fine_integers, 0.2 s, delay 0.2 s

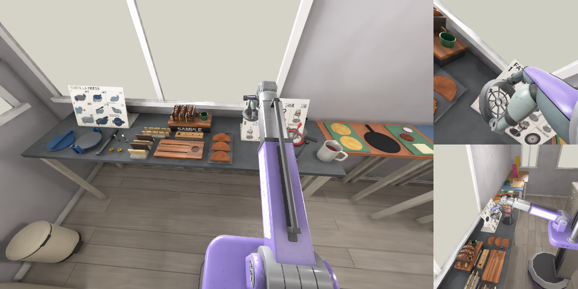R 770 36 265, 0 0 -100, 100 8 0, 87, tips 15 -3 122, 24 98 121, 6 99 123, -8 28 64, -17 31 57. Base. Head 5 48. Camera 35 178 780, 67 6 -74, 9 -100 0
76965,3647,26481,21318,23075,91,8655,1478,-328,12214,2360,9792,12090,638,9863,12309,-764,2845,6389,-1718,3109,5662,0,0,0,867,8382

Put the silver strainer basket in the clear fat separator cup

73373,-5412,31383,22571,21877,-111,7155,1496,759,12306,2301,9466,12187,649,9263,12358,-784,2840,6334,-1656,3098,5763,-17,21,0,863,8381
